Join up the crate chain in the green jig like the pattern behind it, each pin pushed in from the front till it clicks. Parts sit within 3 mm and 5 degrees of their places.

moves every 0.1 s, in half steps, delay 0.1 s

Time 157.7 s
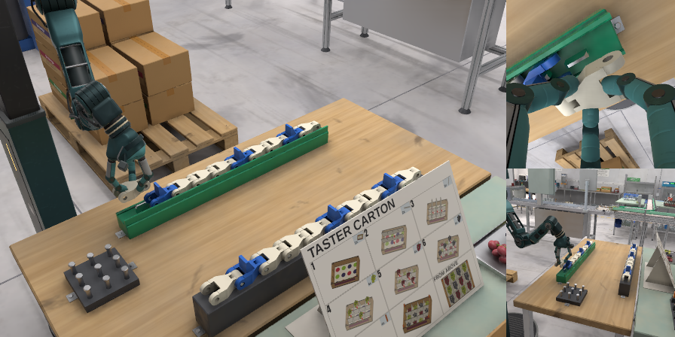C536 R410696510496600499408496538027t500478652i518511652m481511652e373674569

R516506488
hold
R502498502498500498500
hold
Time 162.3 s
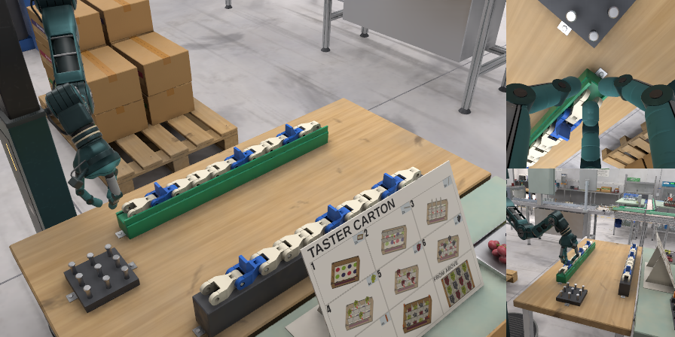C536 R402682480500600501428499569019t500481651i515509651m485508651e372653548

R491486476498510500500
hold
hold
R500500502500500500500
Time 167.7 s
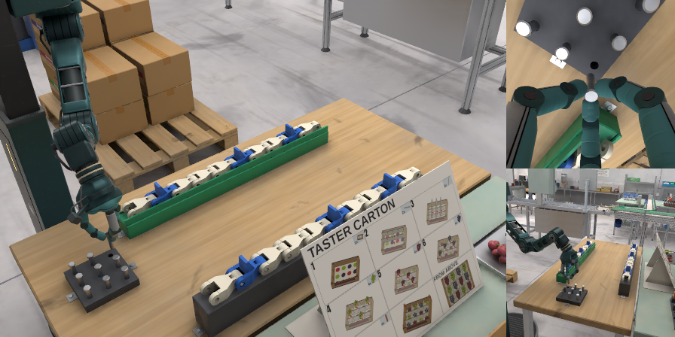C536 R402702476500600496432503574010t500487652i512507652m489506652e373676547

R576476574472480507500
R576478578470480507500
R574478578470480507500
R574478580470480507500
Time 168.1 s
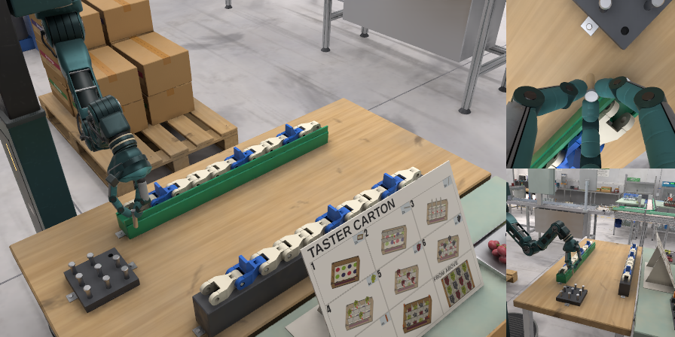C536 R417696490497597475423513562010t500487652i512507652m489506652e382686559

R572480582470480507500
R570484584470480505500
R568486586470480505500
R566488590470478507500
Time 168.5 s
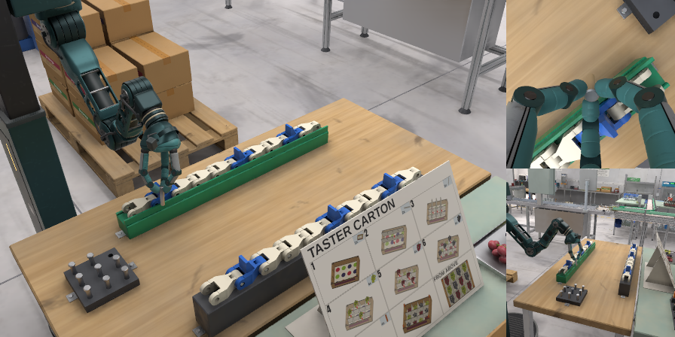C536 R432692506497589454414522546010t500487652i512507652m489506652e390694574

R564488592470478507500
R562490593470478507500
R560492591470480505500
R560494591470480505500
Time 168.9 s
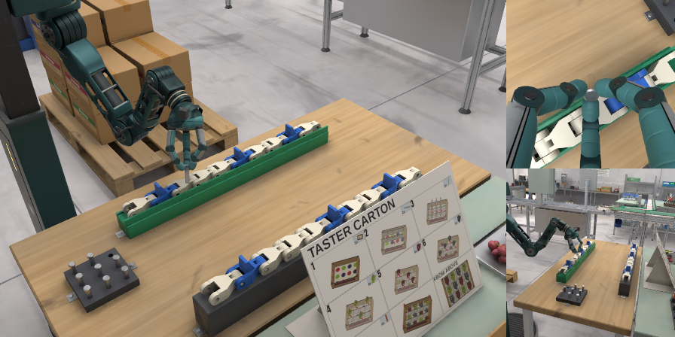C536 R446689525502576435407525527010t500487652i512507652m489506652e393701590

R558496591470478505500
R558496593470478507500i483490489m515493491
R556500595470478507500
R556502595470478505500m515493492
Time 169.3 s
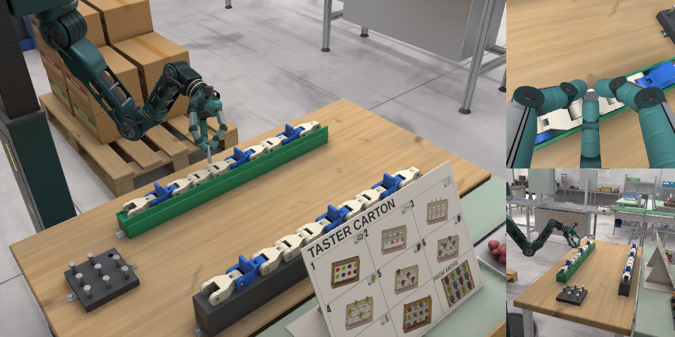C536 R458687544510560421403525507010t500487652i512507652m489506652e393705604

R554506593470476505500
R554510589472476505500
R554518591472478505500
R554526591472476507500
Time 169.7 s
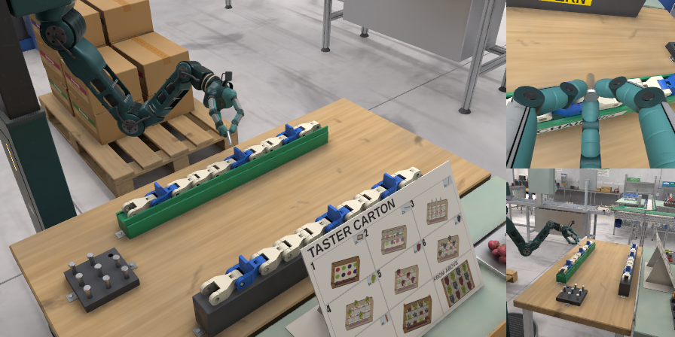C536 R470688563522543412403520486010t500487652i512507652m489506652e389708615

R556532591472476507500
R556538587472476507500i483490489m515493491
R556544585472476507500m515493491
R558546583472474507500m515493491
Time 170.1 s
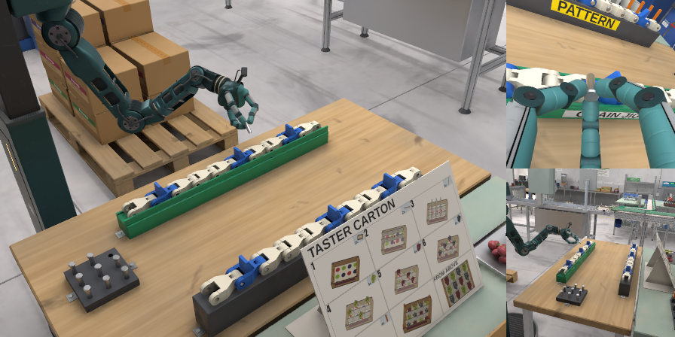C536 R482694582535525410406510467010t500487652i512507652m489506652e387710622

R562546580472474507500i484490489m515493491
R566546572472474509500i484490489m515493491
R571546560474476509500i484490489m515493491
R571542548476478509500i484490490m515493492
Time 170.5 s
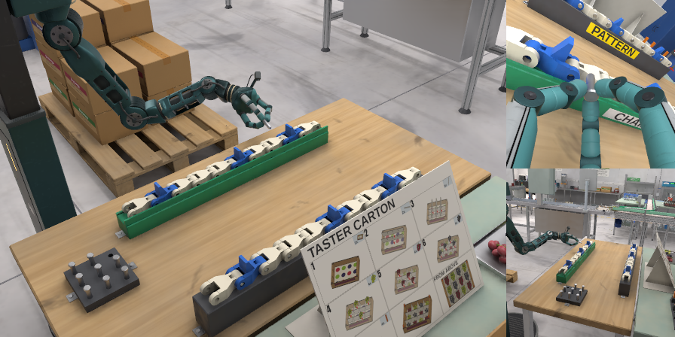C536 R495703599549509414414495450010t500487652i512507652m489506652e388708626

R557534533482482508500i484490490m515493492
R538522521488488506500i483490490m515493492
R518510508m515493491
R506502502m515493491
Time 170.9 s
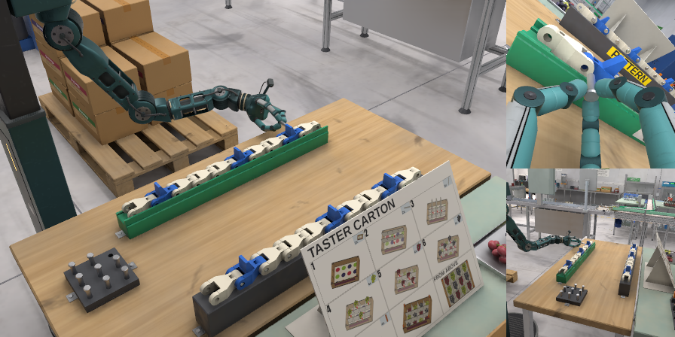C536 R508710607559500420421483441010t500487652i512507652m489506652e395705628

Ri483489489m515493491
Ri483489489m515493492
R500500498500498500500i483489489m515493492
R502500496i483489489m515493492
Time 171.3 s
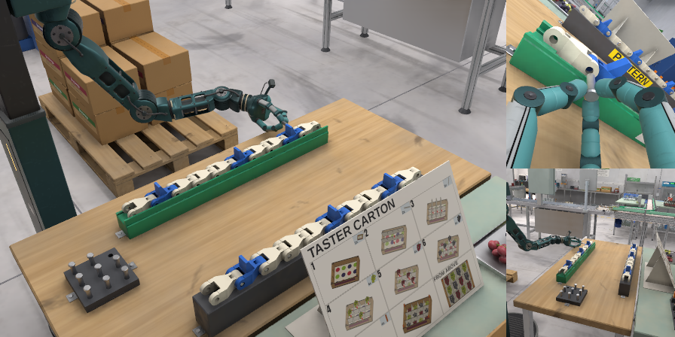C536 R508710607560500420421483441010t500487652i512507652m489506652e395704628

R504500494498500498500i483489489m515493491
R508502492i483489489m515493491
R510504488498500498500i483489489m515493491
R512504486498500498500i483489489m515493492
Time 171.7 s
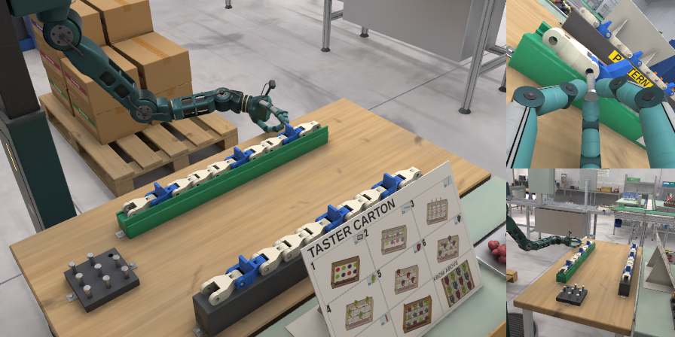C536 R509710606560499420421483441010t500487652i512507652m489506652e396704628

R510502484498500498500i483489489m515494492
R510500486t501511494i483489489m515494492
R510500486t501511494i483489489m515494492
R512500484t501511494i483489489m515494492
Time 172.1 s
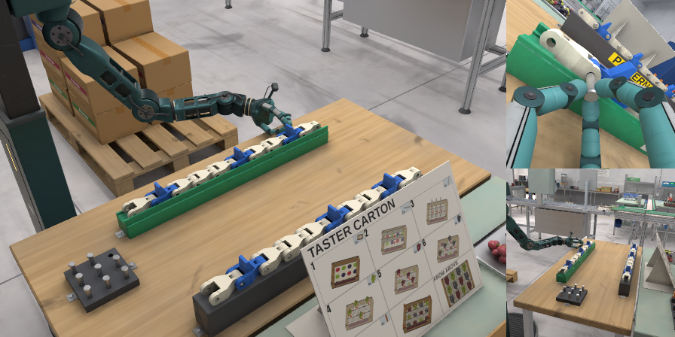C536 R512711603561497420421483441010t500487652i512507652m489506652e398702627

R512500482t501511494i483489489m515494491
R512498486t501511494i483489489m515494491
R508500490t501511494i483489489m515494491
Ri483489489m515494492
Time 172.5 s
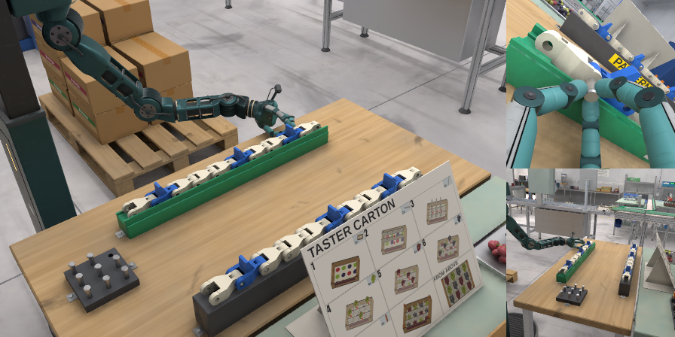C536 R514711600561497420421483441009t500487651i512507652m489506652e401701625

R502500494i484489489m515494492
Ri484489489m515494492
Ri484489489m515494492
Rt501508496i487492493m511495495
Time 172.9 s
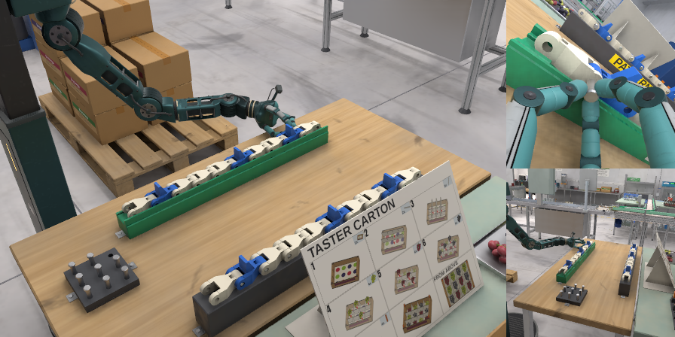C536 R514711599561497420421483441009t500487651i512507652m489506652e401701625

Rt500503499i496497498m504498498
Rt500499500i501500500m499500500
Rt500499500
Rt500498500i501501500m499501500
Rt500498500i502501500m498501500
Rt500497500i503501500m497502500
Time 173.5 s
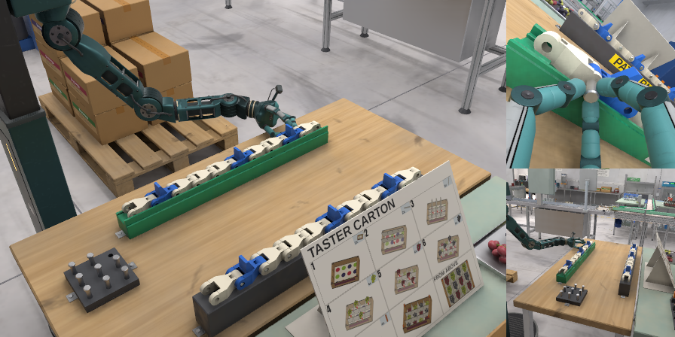C536 R515711599560497420421483441014t500485652i514508652m487507652e401701625

hold
hold
Rt500499500m498501500
R500500502t500498500
R496500506498500502500i501501500
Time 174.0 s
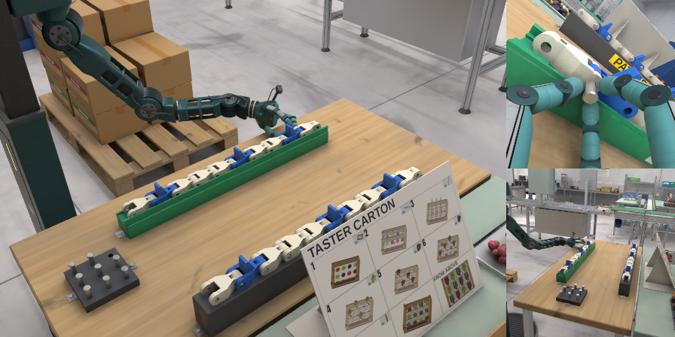C536 R515711599560497420421483441020t500482652i516509652m484509652e401701625

R492500512496500504500
R488498514492502512500
R488494514487502522500t500502500i498499500m502499500
R490494512481500530500t500504500i496498500m503498500
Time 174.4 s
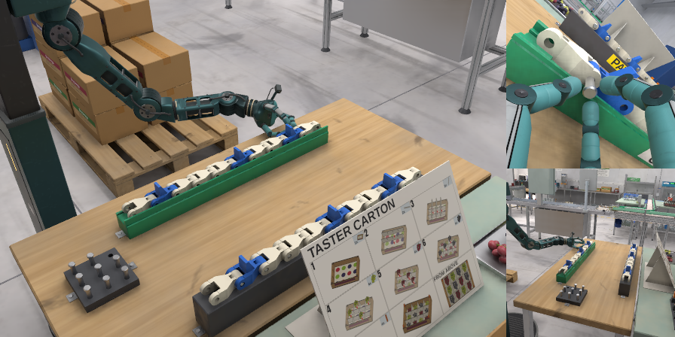C536 R513711601560497420422478442022t500480652i517510652m483510652e400701626

R492494510479500532500
R496496508483500528500t500504500i496498500m504498500
R498496506488500520500t500504500i496498500m504498500
R498498504494500512500i496498500
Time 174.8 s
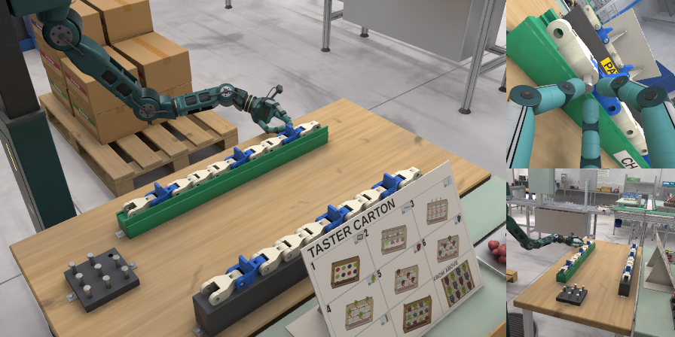C536 R511710603561500420429454447014t500485652i513508652m487508652e399702627

Rt500504500i496497500m504498500
R502498498t500504500i496497500m504498500
R504498494i496497500m504498500
R508498488t500504501i495497500m504498500
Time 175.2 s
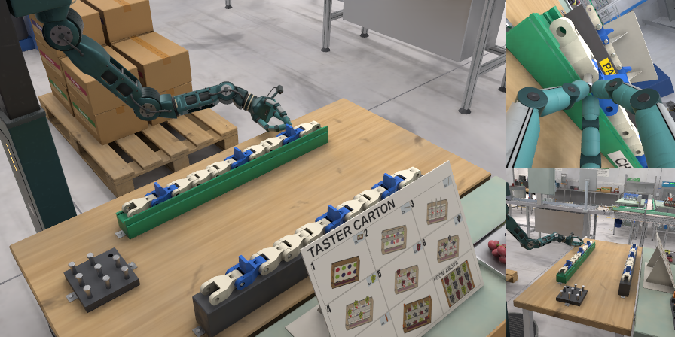C536 R511709603561500420431450447004t500490652i509505653m491505652e399702627

R512500484t500504501m504498500
R514500480t500505500m504498500
R517500476t500507496i490494494m508495495
R517500472t500518489i475486482m522487484
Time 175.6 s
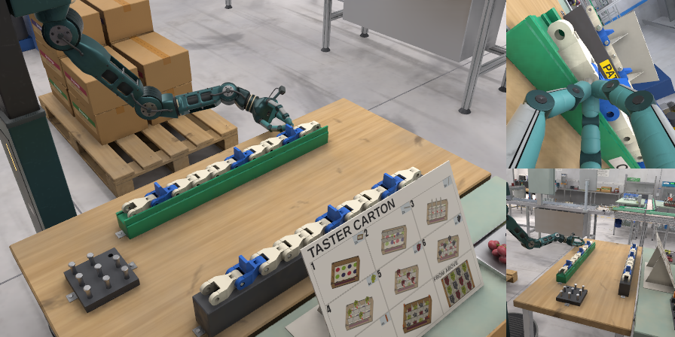C536 R513709601561500421431450447000t500493653i507504654m493504653e401700627

R519502472t500528481i464479468m533481470
R517500472t500530478i463479463m535480466
R513500476t500529479i463479464
R508500482
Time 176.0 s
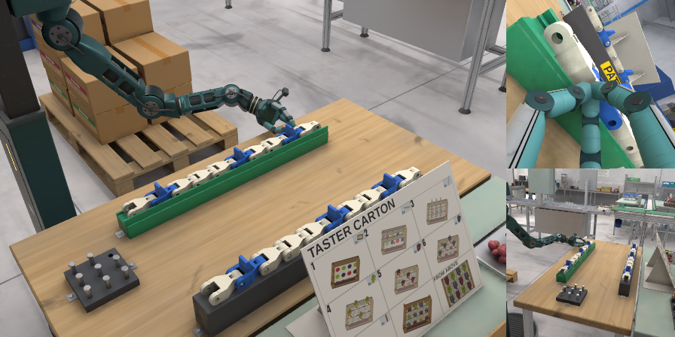C536 R516709598561500421431450447000t500494652i505503653m495503652e403699625

hold
hold
R502500488
R498500494t500528480i464479465m534480468
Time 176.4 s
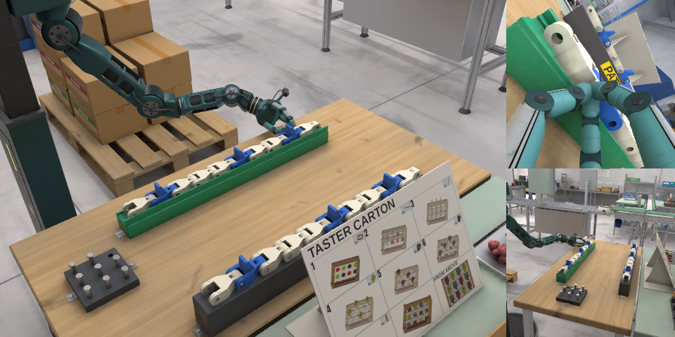C536 R516709598561500421431450447000t500494652i505503653m495503652e404699625

R488498508t500519487i474485477m525486479
R474496519500504498500t500500496i495497493m505497494
R458492517506506496500t500486500i511506499m489506500
R448482501512512494500t500486501i513507500m487507501
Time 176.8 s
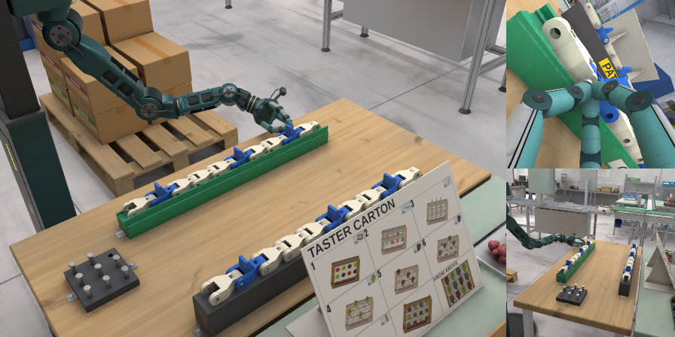C536 R513709599560500420431451448000t500493652i506503652m494503651e401701626

R437472472518518492500t500488502
R431464446524522491500
R430462430526524491500
R430462428526524491500
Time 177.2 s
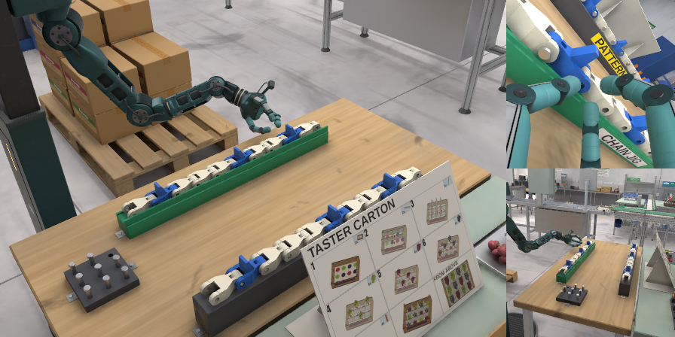C536 R499703593550510414421463451025t500479652i518510652m482510652e394706625

R432464426526526491500
R434466424526526491500
R438468420526526491500
R436472418526524491500
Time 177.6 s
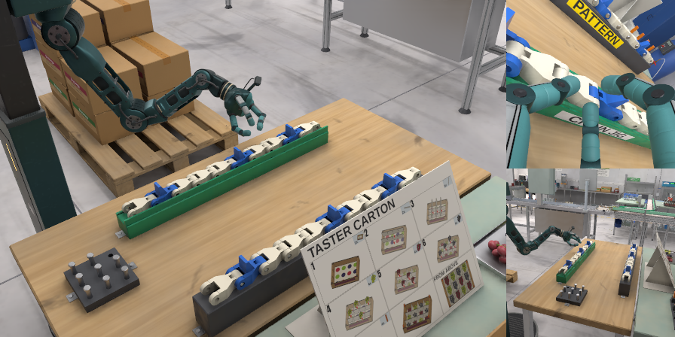C536 R484696577535524410412477459026t500479652i518511652m482511653e390708620

R438474417528524489500
R438476417528526491500
R440478413528526491500
R440484411528526491500
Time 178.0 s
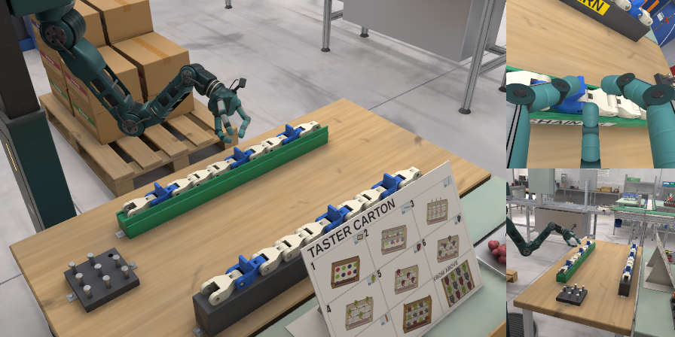C536 R471691560522541411404491472026t500479652i518511652m482511653e390708614

R442488409528524491500
R442490409526524491500
R442490411526524491500
R442492411528524493500
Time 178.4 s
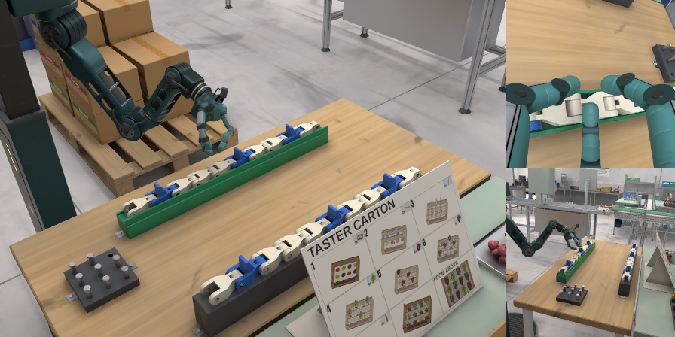C536 R458690541510557418401502489026t500479652i518511652m482511653e392706604

R442494409528524493500
R440498407528524491500
R440500409528524491500
R440502413528524491500
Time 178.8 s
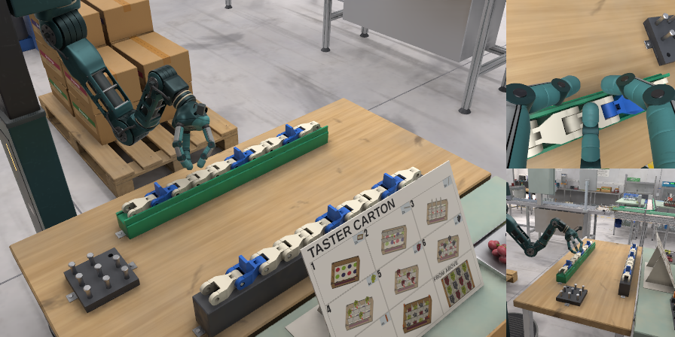C536 R445689522502572431401509507026t500479652i518511652m482511653e393701589

R436504414528524493500
R434506414528524493500
R432510416528522491500
R432514420526522491500
